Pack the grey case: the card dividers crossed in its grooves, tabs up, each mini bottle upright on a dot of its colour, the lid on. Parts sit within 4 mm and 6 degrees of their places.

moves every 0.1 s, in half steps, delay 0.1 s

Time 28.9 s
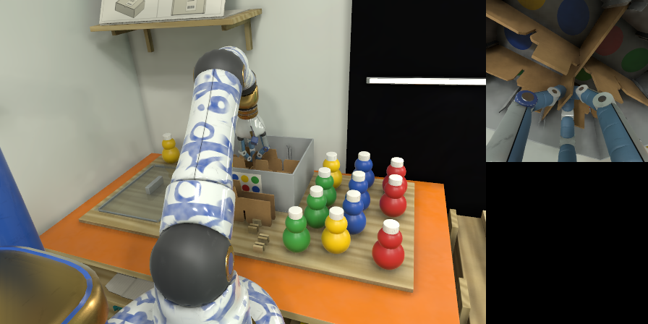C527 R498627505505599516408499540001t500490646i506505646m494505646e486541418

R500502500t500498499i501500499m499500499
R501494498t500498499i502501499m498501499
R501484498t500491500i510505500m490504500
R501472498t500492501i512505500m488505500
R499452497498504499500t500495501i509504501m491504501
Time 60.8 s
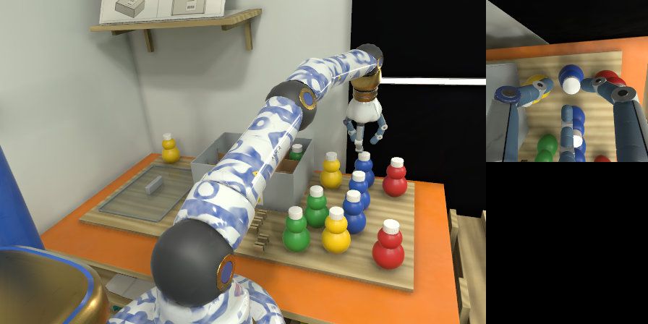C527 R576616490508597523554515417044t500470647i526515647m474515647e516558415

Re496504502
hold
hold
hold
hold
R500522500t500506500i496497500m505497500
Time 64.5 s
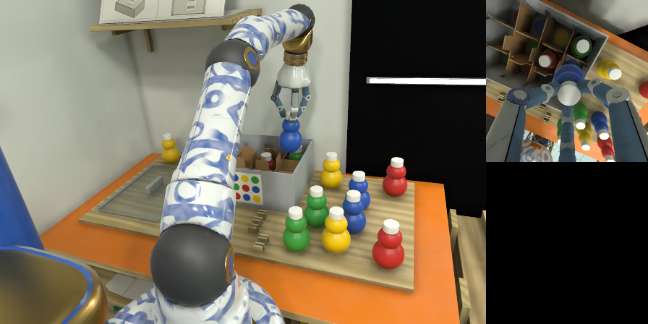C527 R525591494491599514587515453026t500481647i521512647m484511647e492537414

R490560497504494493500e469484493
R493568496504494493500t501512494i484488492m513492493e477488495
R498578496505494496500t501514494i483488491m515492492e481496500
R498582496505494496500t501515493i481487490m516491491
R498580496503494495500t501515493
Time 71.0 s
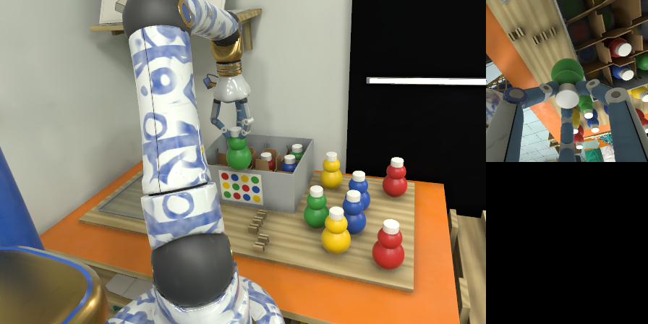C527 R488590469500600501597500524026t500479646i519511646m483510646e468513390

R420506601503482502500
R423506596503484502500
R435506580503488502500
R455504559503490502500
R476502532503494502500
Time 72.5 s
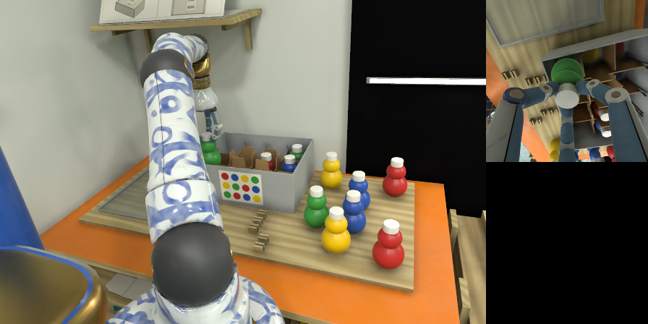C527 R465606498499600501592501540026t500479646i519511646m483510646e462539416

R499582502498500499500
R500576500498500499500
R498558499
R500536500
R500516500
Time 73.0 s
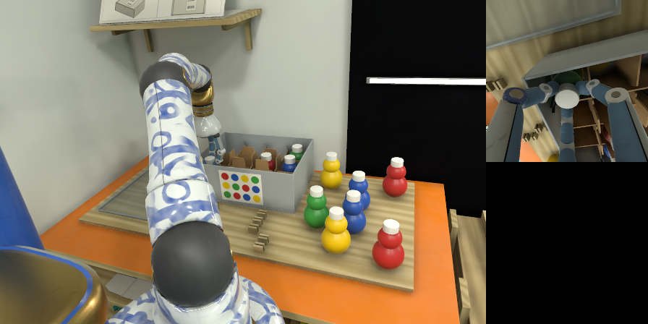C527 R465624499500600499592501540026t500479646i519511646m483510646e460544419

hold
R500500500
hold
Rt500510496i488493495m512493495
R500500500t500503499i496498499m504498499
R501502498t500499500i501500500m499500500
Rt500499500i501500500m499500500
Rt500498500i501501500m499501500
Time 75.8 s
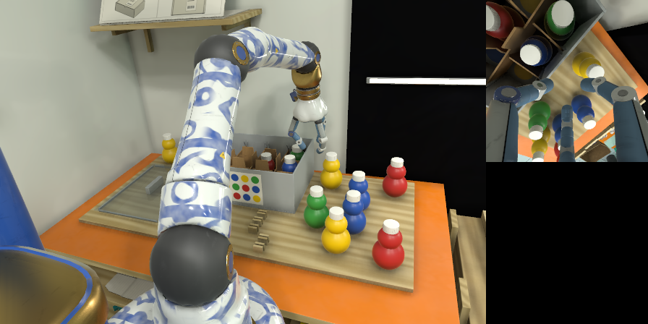C527 R544611486511599513597492478044t500470647i526515647m474515647e487534413

R624498481510526499500
R624498481510526499500
R625498482511528497500
R624500481511528497500
R619510481510526499500
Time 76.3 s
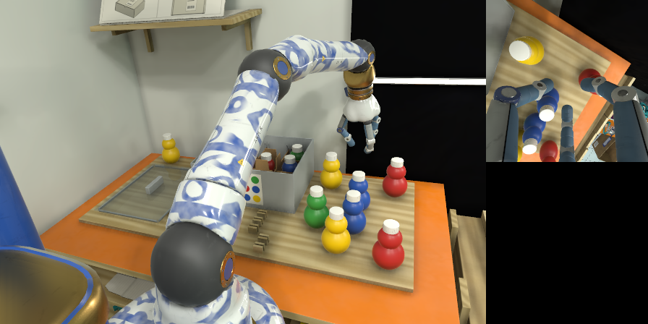C527 R576611480516597518589494454044t500470647i526515647m474515647e506542413

R609520482508524502500
R575536487502516504500
R540544492498508503500
R514530497
R503512499
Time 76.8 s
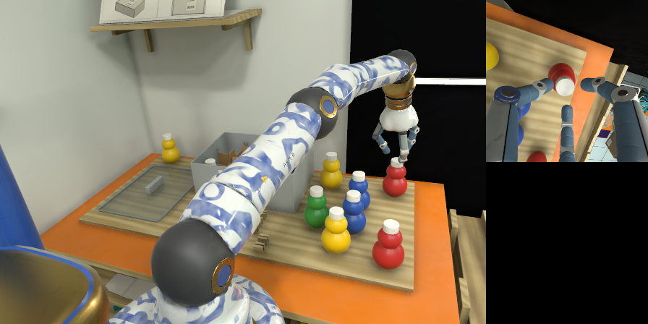C527 R596619476516597518581497442044t500470647i526515647m474515647e525560410

hold
hold
R500498500
hold
R500510500t500505500i496498500m505497500
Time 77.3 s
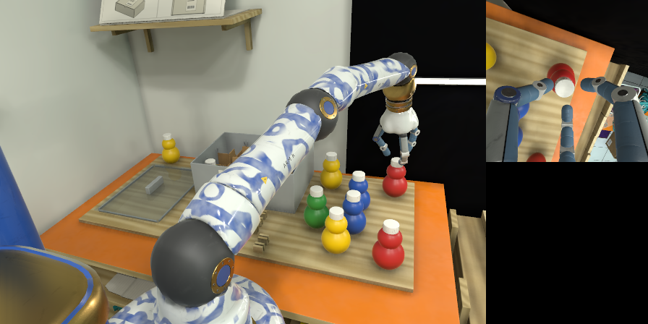C527 R596619476516597518581497442044t500470647i526515647m474515647e525561410

R501530503
R501538503t500505500i496498500
R500528500t500505500i496498500m505497500
R500514500t500505500i496498500m505497500
Rt500505500i496498500m505497500
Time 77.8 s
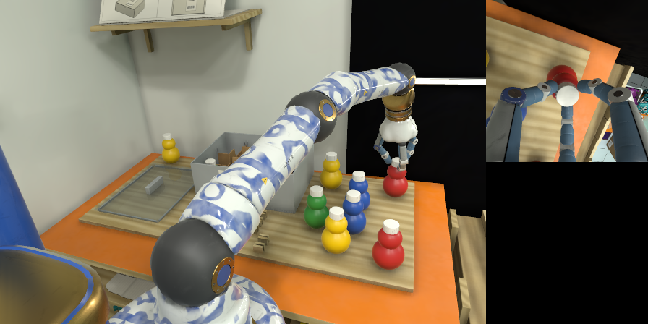C527 R596626476516597518581497442031t500477647i521512647m480512647e525562411

Rt500501499i499499499m502499499
Rt500506497i493496496m508495496
R500500500t500511495i486492494m514492493
R500496500t500514494i483491492m517490491
R497478501t500511495i486493494m513492493
R493450500t500509496i490494495m511494495
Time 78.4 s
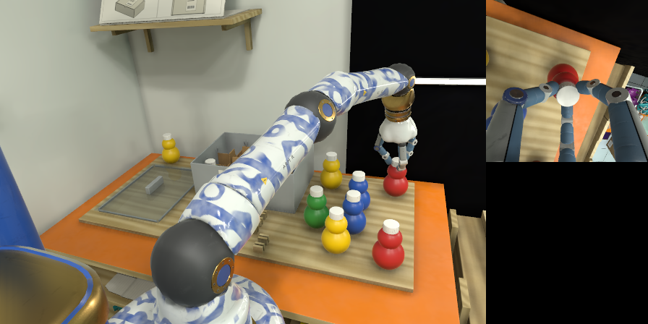C527 R596626477516597518581497442026t500479646i519511646m483510646e525562411

R480420502499496497500
R467398504499490497500
R448390506498486499500
R431396505497484501500i489493495m512493494
R410414509497478501500t500511495i487492494m513492493
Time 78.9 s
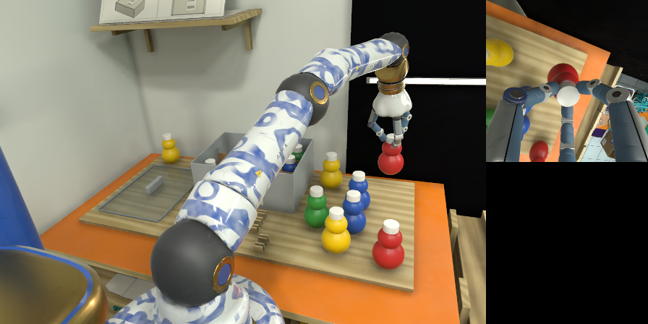C527 R591608477517597519584496446027t500479646i519511646m483511646e520552410

R393436510496474502500t500512495i486491493m515491492
R381460512496472502500t500513495i485491493e413434497
R377480514496472502500e414444495
R374492515496472502500
R373498512495472504500
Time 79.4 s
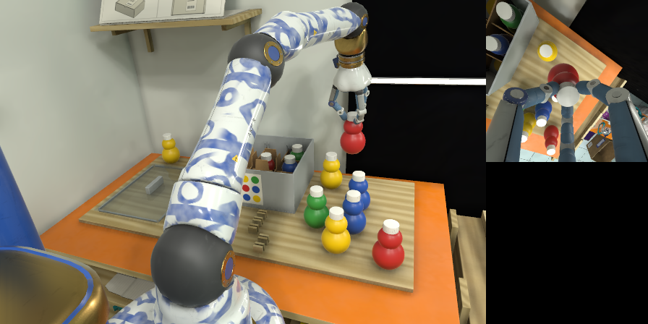C527 R562590481511597520594496467026t500479646i519511646m483511646e500533408

R373500512495472504500
R373502512496470502500
R373502512498470503500
R373500512500470504500
R373500512500470504500
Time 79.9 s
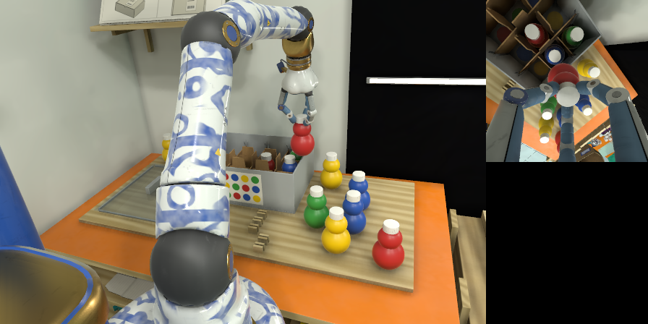C527 R529591485504598519600497493026t500479646i519511646m483511646e483524404

R375500513498472503500
R375502513500472504500t500508497i490493496m510493495
R377500514500472504500t500508496
R391500511501474503500
R415500509501480503500t500509496
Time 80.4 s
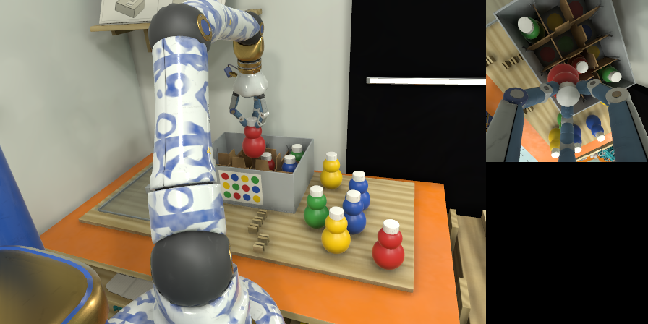C527 R496591490496598519598500519027t500479646i520511646m483510646e473520400

R448500506501488503500
R477500503501494503500
R496500500
hold
hold
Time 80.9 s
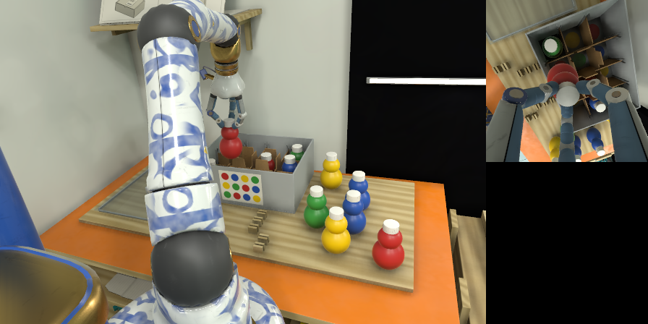C527 R483591491493598519596501529027t500479646i520511646m482510646e470520400

hold
R500522500501500498500
R498546499500500496500
R497564498500500496500
R498570499i490493495
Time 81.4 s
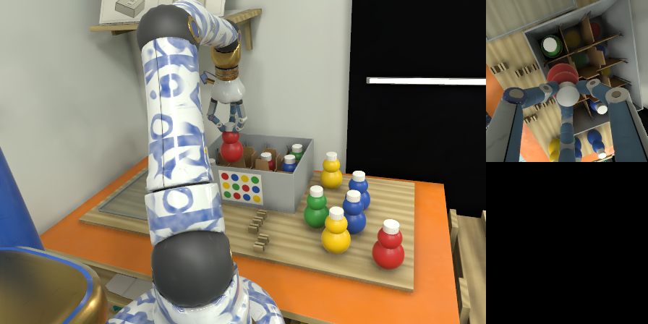C527 R483594491494598519596500529027t500479646i520511646m482510646e469520400

R498578499502500497500t500510496i489493495m511493495e485514514
R498582499t500511496i487492494m513492494
R497582498t500513495i486491493m514491493
R498574499501500498500t500513494i485490492m515491492
R499556497
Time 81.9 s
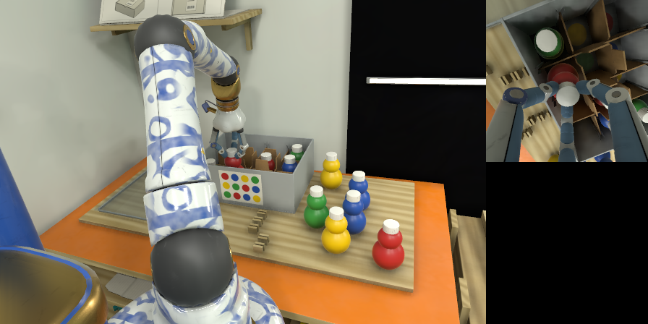C527 R482616491497598520596497529026t500479646i520511646m483510646e466524404

R499534497
R501516498t500509496i490493495m510494495
hold
hold
hold
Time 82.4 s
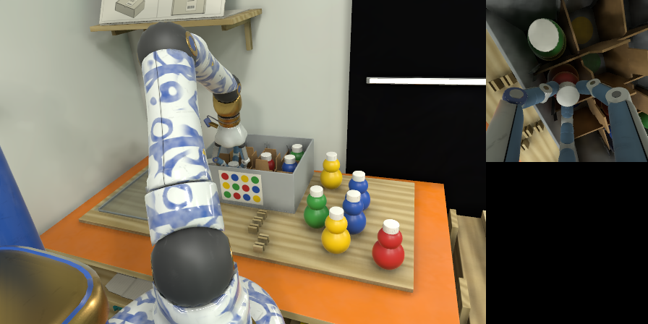C527 R482625491497598520596497529026t500479646i520511646m483510646e466527407

hold
R500500500t500507497i492495496m508495496
R500502500t500502499i497498499m503498499
Rt500499500i501500500m499500500
Rt500499500i501501500m499501500
R500498500t500498500i501501500m498501500
R500494500t500498500i502501500m498501500
R500486500t500495500i505503500m494503500
R501474498t500494500m494503500
R510452495i502502500
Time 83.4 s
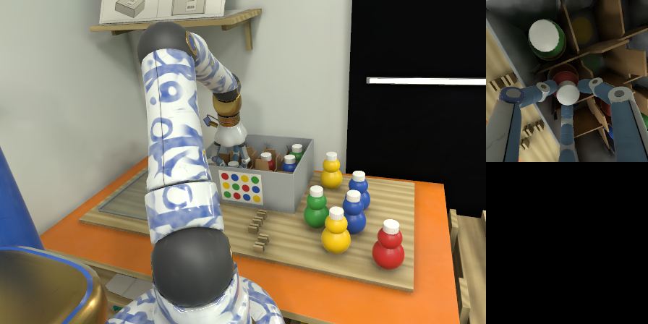C527 R482624491497598520596497529033t500476646i523512646m480512647e466526406

R525438485498500499500i501501500
R560448462497500498500
R592470441494498499500
R609486428494498499500
R613496425494498499500m499500500
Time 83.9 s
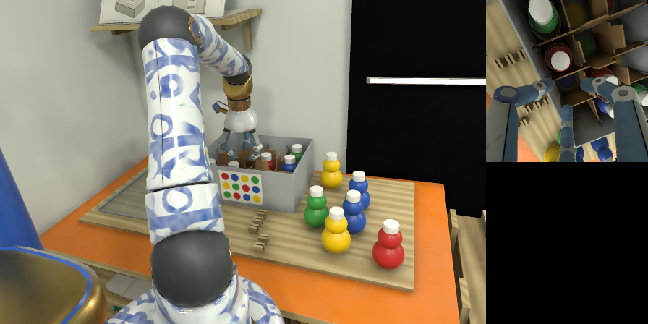C527 R494612483498598518596496529043t500470646i526515646m475515647e471520400

R613500425494500499500
R613500425494500499500
R614498424492498498500
R615500425492498498500
R614500426494500499500
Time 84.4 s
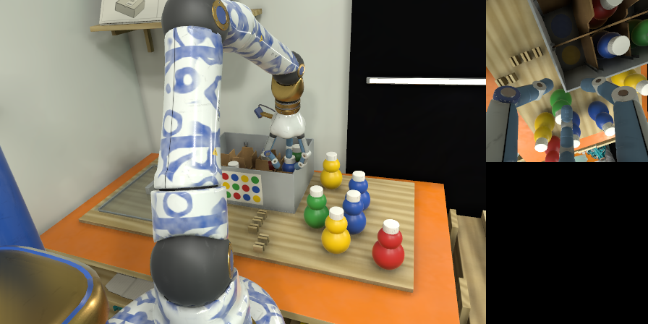C527 R523612463499599514595497531044t500470646i526515646m474515647e482515392

R612502427494500499500
R609506428494498499500e540510503
R600518434494498499500e541514509
R573536453
R542546474497500498500
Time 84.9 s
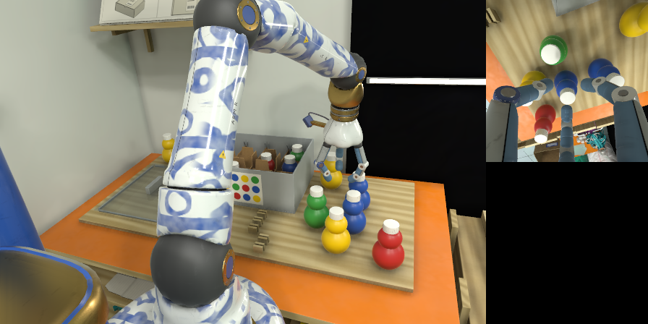C527 R549613445499600509595498532044t500470646i526515646m474515647e494516391

R515534490
R504514498
hold
hold
hold
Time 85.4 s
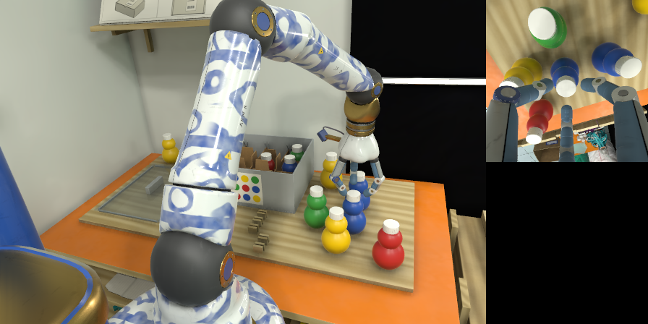C527 R557620439500600507595498532044t500470646i526515646m474515647e498519394

hold
R500518500t500505500i496498500m505498500
R497534501
R499532502t500505500i496498500m505498500
R500518500t500505500i496498500m504497500
R501508498t500505500i496498500m504497500
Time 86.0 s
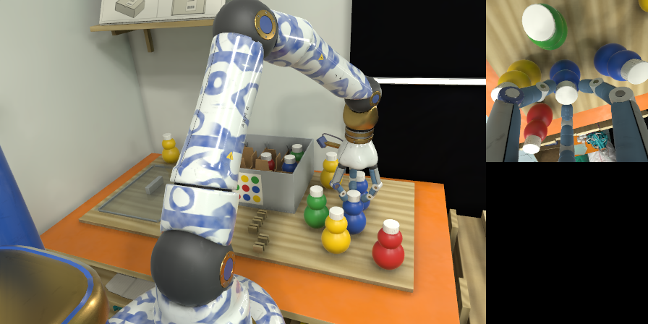C527 R556625440500600507595498532035t500475646i523513646m478513647e499520395

Rt500505500i496498500m504497500
R500500500t500499500i496498500m501500500
Rt500504498i495497498m506497497
R500496500t500509496i489493495m512493494
R500488500t500512495i487492493m515492493
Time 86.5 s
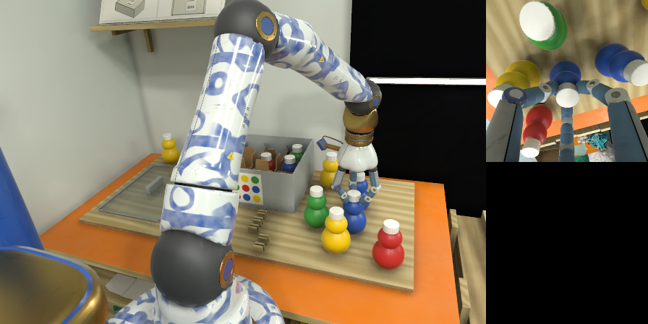C527 R556626440500600507595498532028t500478647i519511647m481511647e499521395

R497462501t500509497i490494495m511493495
R496434502
R488406509
R478388517t500509496
R461388530t500510495i488494494m512493494
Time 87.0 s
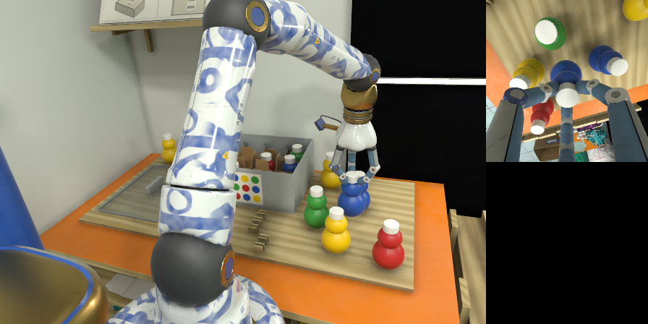C527 R555610441500600507595498532026t500479646i519511646m482510646e496517391

R442400542t500512495i486493493m514492493
R423428558t500512495i485491492m515491492
R409454569
R400478577499500502500
R397494578
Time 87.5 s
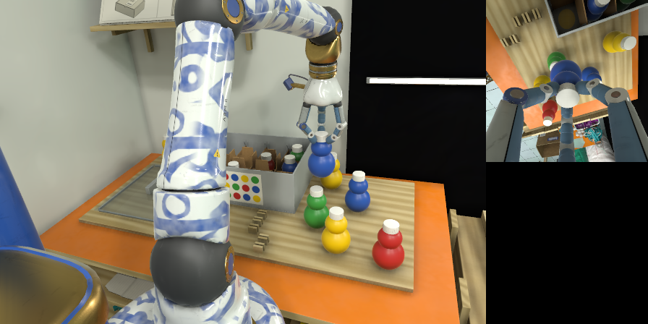C527 R537590455500600507595498532026t500480646i519511646m482510646e487513388

R397502578
R398504576501500503500
R399502575e464526541
R403504572
R420502559
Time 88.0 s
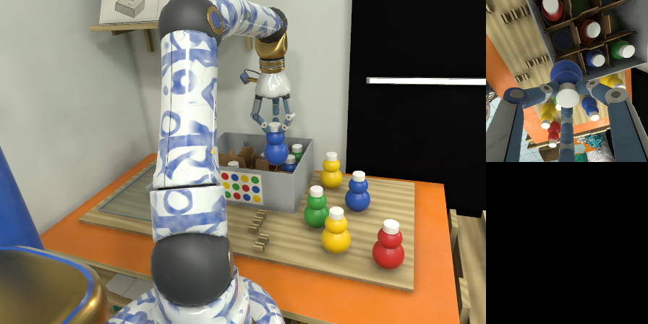C527 R510591476499600506595499532026t500480646i519511646m482510646e479517397

R444502543
R470500522501500503500
hold
hold
hold
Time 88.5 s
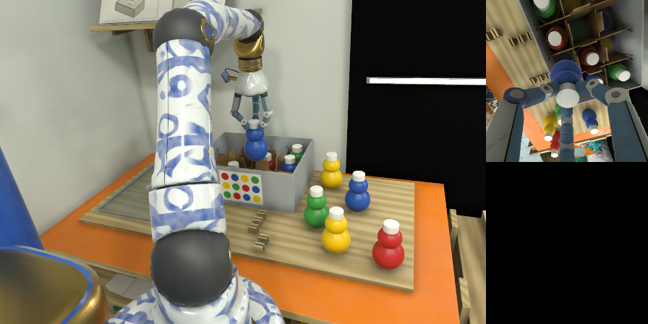C527 R500591484498600506595500532026t500480646i519511646m482510646e475522403

hold
R500500500
R500512500
R498534499
R498554499501500498500
R498566499
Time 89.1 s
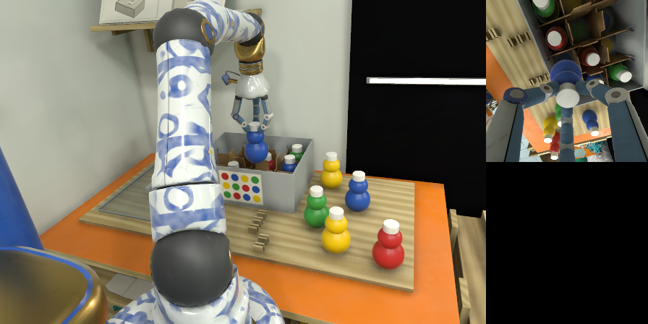C527 R500594484498600506595500532026t500480646i519511646m482510646e474522403

R498574499
R498582499
R499584497501500498500
R499580497
R499566497
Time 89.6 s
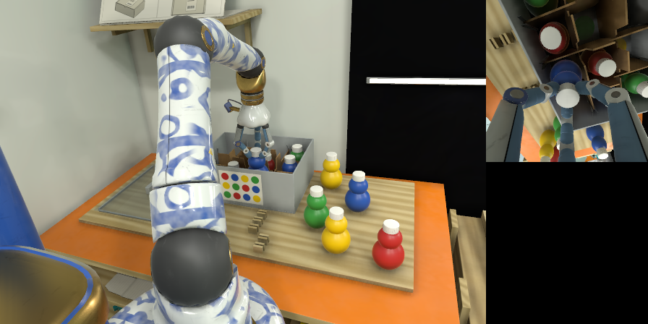C527 R500612483499600507595499532026t500480646i519511646m482510646e473525406

R500546500
R500526500
hold
hold
hold
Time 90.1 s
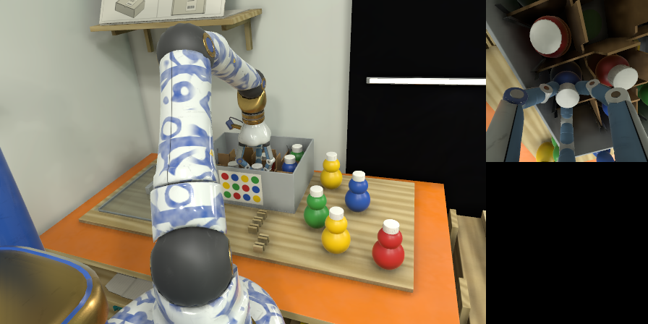C527 R499625483500600508595498532026t500480646i519511646m482510646e473528409

hold
R501504498t500509496i489494495m511493495
R500506500t500503499i496498499m504497499
R500508500t500499500i501500500m499500500
R500506500t500499500i501501500m499501500
R500504500t500499500i502501500m499501500
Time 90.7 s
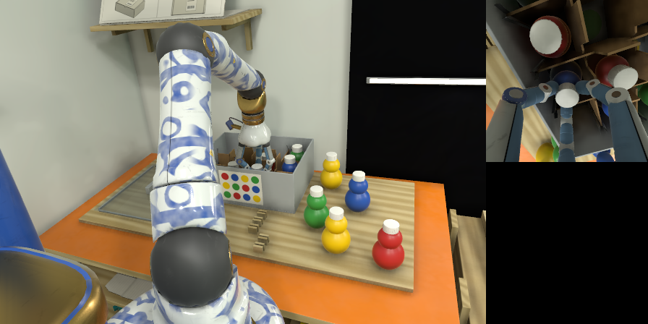C527 R500625483500600508595498532028t500478647i519511646m480510647e473528409

R500500500t500498500i502501500m499501500
R500490500t500494499i506503500m495503499
R503476499t500493500i508505501m494504500
R507452492498496499500t500495500
R518438478498490499500i502501500m498502500
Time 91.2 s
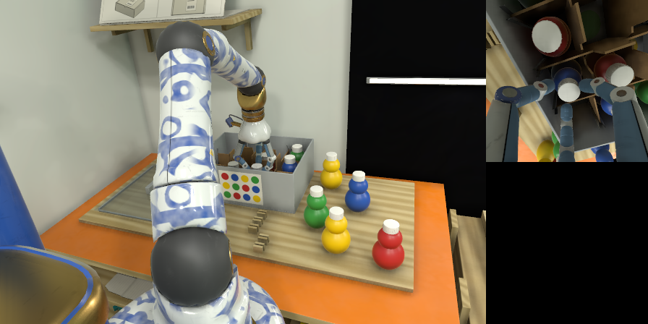C527 R500622483500600508595498532041t500471646i525515646m475514646e473527408

R539444447498476499500
R562464416497464498500
R577482399497456498500i499500500
R580494394495452497500
R581500392495450497500
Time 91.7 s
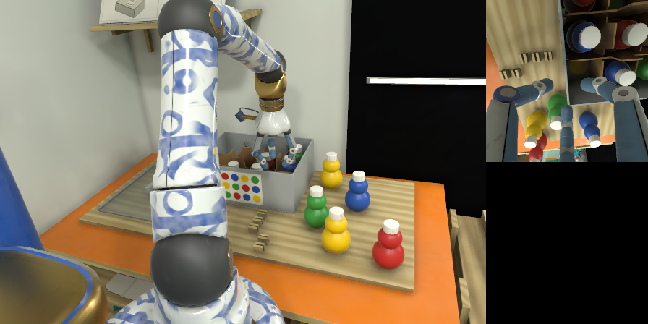C527 R513612465499600506582497557044t500470646i526515646m474515646e479517396

R581500392495450497500
R581500392495452497500
R581502392495452497500
R579508396495452497500
R571520405494456499500
